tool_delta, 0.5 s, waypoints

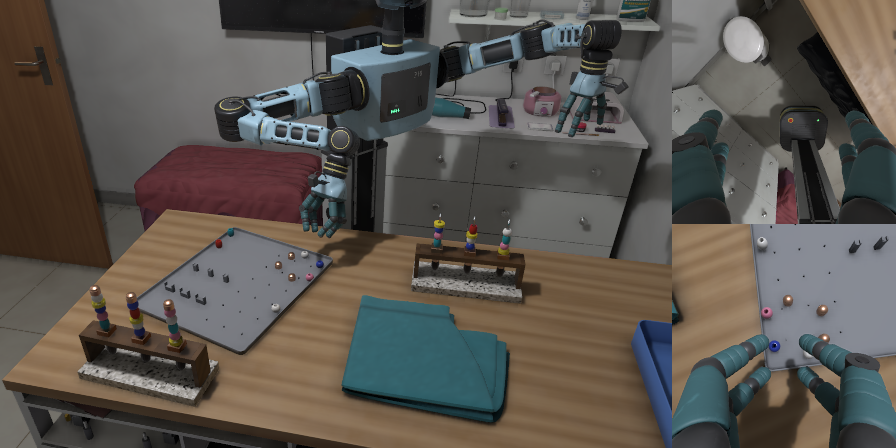R -46 708 1144, -28 87 -41, -81 2 59, 27, tips 19 -21 131, 19 22 131, -19 22 131, -19 -21 131. L 622 517 1343, 0 100 0, -78 0 -62, 112, tips 19 66 131, 19 -66 131, -19 -66 131, -19 66 131. Base. Camera 1657, 0 52 86, 100 0 0

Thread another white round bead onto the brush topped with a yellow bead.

R500543549493501507501t500499500i500500500m500499500r500499500 L500500500500500500500 B500500500
